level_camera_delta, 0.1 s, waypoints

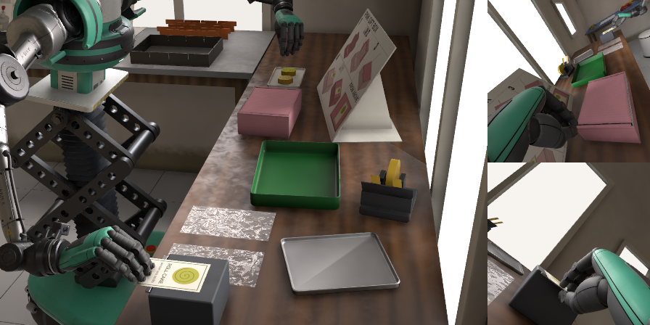R -185 640 845, 84 52 -17, 53 -85 -2, 1, tips 15 37 125, 21 53 126, 4 52 126, -13 48 122, -28 50 109. L 110 559 1812, -4 93 -37, -25 35 90, 0, tips 14 -41 124, 21 -51 126, 4 -51 125, -12 -51 121, -27 -53 109. Base. Camera 1481, -1 46 89, 100 2 0

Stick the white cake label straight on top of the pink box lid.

R500462500501500502499t500506498i500497499m500498499r500498500l500499500 L500500500t500497499i501502500m500500500r500500500 B500500500
